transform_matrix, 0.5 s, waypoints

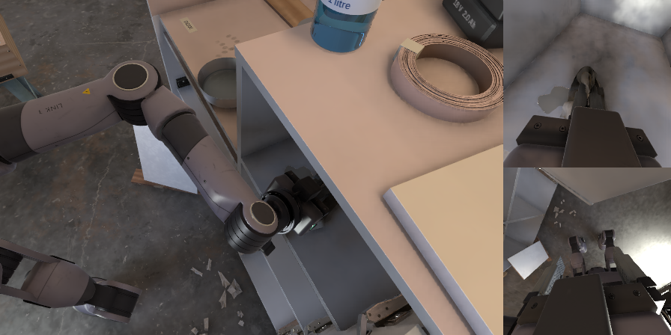R 340 6 1018, 0 0 -100, 0 -100 0, 94. L 605 465 899, 48 72 -50, 83 -55 -1, 8. Camera 536 178 1400, -13 49 -86, 95 31 4
right matrix: 1.000 0.000 0.002 0.340 0.000 -1.000 0.001 0.006 0.002 -0.001 -1.000 1.018; gripper: 0.094
left matrix: 0.280 0.833 0.477 0.605 0.411 -0.553 0.724 0.465 0.867 -0.007 -0.498 0.899; gripper: 0.008

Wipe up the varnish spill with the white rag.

right matrix: 1.000 0.000 0.001 0.341 0.000 -1.000 0.001 0.006 0.001 -0.001 -1.000 1.018
left matrix: 0.349 0.831 0.434 0.554 0.505 -0.557 0.660 0.475 0.790 -0.012 -0.614 0.893; gripper: 0.004
